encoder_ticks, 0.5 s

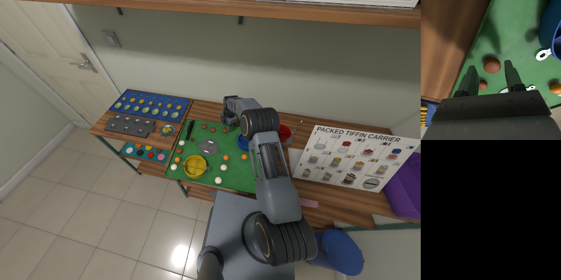R joints -22 62 64 0 54 67, 605 226 56, 1 0 -100, -71 -71 -1, 50. Torso joints 547. Base. Head 14 55. Camera 9 185 744, 55 14 -82, 25 -97 0
1792,2749,2772,2046,2665,2816,50,547,0,0,2048,2213,2679

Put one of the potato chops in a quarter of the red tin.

1790,2790,2755,2046,2640,2818,47,547,0,0,2048,2212,2679
